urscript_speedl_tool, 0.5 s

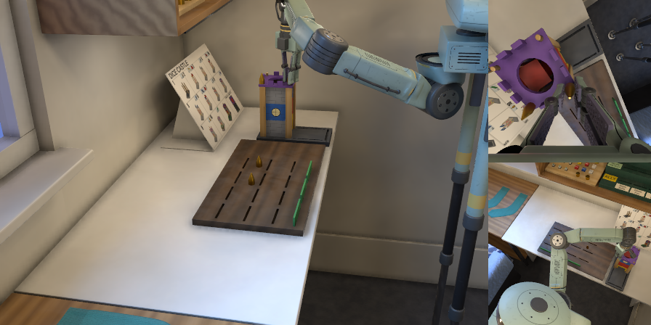R 135 534 1772, 0 100 0, 73 1 -68, 17. Base. Camera 770, -1 43 90, 100 3 0

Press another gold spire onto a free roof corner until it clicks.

speedl(in_tool([0.000, 0.000, 0.021, 0.00, 0.00, 0.00]), a=5)
rq_move(255)
set_base([0.000, 0.000, 0.000])
